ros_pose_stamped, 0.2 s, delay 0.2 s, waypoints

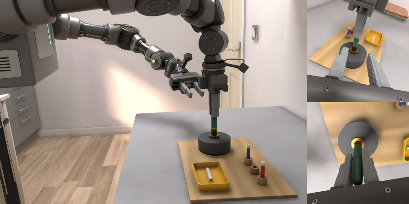R 632 -172 132, 0 0 -100, -9 -100 0, 16. L 616 -43 165, 12 -94 -31, -99 -12 0, 34. Camera 337 -921 378, 14 96 -25, 99 -16 -6
right_pose: {position: {x: 0.6322, y: -0.1719, z: 0.1324}, orientation: {x: -0.999, y: 0.045, z: -0.001, w: 0.001}}
right_gripper: {position: 0.0161}
left_pose: {position: {x: 0.6157, y: -0.0426, z: 0.1646}, orientation: {x: 0.606, y: -0.537, z: 0.441, w: 0.388}}
left_gripper: {position: 0.0338}

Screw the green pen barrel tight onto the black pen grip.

right_pose: {position: {x: 0.6312, y: -0.1715, z: 0.1318}, orientation: {x: -0.988, y: 0.153, z: -0.001, w: 0.001}}
right_gripper: {position: 0.0281}
left_pose: {position: {x: 0.6146, y: -0.0431, z: 0.1649}, orientation: {x: 0.610, y: -0.533, z: 0.439, w: 0.388}}
